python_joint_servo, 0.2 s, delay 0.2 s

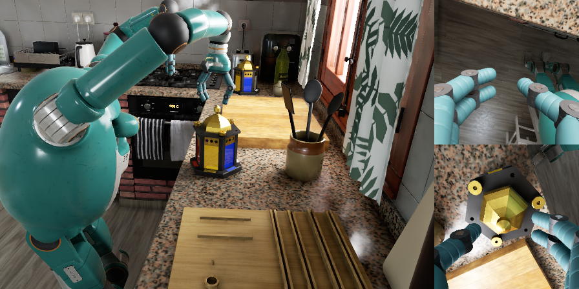R joints 141 34 -98 75 -46 87 98, 443 37 260, -3 2 -100, -82 57 3, 57, tips 0 -38 145, 12 36 147, -12 37 146. L joints 104 108 -53 118 -56 112 -46, 299 370 280, 0 0 -100, 1 -100 0, 24, tips 0 21 146, 12 -20 146, -12 -20 147. Torso joints 464. Base. Camera 302 -1084 580, 12 91 -40, 99 -12 3
right.servo_j([2.455, 0.599, -1.716, 1.314, -0.803, 1.523, 1.717])
right.gripper.move(0.057)
right.move_thumb(0.000, -0.038, 0.145)
right.move_index(0.012, 0.036, 0.147)
right.move_middle(-0.012, 0.037, 0.146)
left.servo_j([1.809, 1.886, -0.929, 2.060, -0.972, 1.956, -0.800])
left.gripper.move(0.024)
left.move_thumb(0.000, 0.021, 0.146)
left.move_index(0.012, -0.020, 0.146)
left.move_middle(-0.012, -0.020, 0.147)
torso.move(0.464)
base.move(0.000, 0.000, 0.000)

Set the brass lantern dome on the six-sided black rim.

right.servo_j([2.542, 0.852, -1.686, 1.741, -0.772, 1.455, 1.884])
right.gripper.move(0.060)
right.move_thumb(0.000, -0.039, 0.145)
right.move_index(0.012, 0.038, 0.146)
right.move_middle(-0.012, 0.038, 0.146)
left.servo_j([1.808, 1.887, -0.930, 2.059, -0.972, 1.955, -0.801])
left.move_middle(-0.012, -0.019, 0.146)
